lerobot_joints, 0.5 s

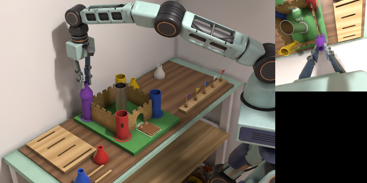R joints -11 62 -27 42 24 80 17, 708 21 203, 0 -1 -100, 40 92 -1, 23. Torso joints 359. Base. Camera 96 1203 986, 26 -80 -54, -95 -30 -2
{"j1.pos": -11.2, "j2.pos": 62.4, "j3.pos": -27.2, "j4.pos": 41.6, "j5.pos": 23.9, "j6.pos": 80.0, "j7.pos": 16.9, "grip.pos": 17, "t1.pos": 358.9, "forward.pos": 0.0, "left.pos": 0.0, "turn_left.pos": 0.0}

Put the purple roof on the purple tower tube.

{"j1.pos": -11.4, "j2.pos": 62.7, "j3.pos": -27.0, "j4.pos": 43.1, "j5.pos": 24.0, "j6.pos": 78.2, "j7.pos": 16.6, "grip.pos": 14, "t1.pos": 358.9, "forward.pos": 0.0, "left.pos": 0.0, "turn_left.pos": 0.0}
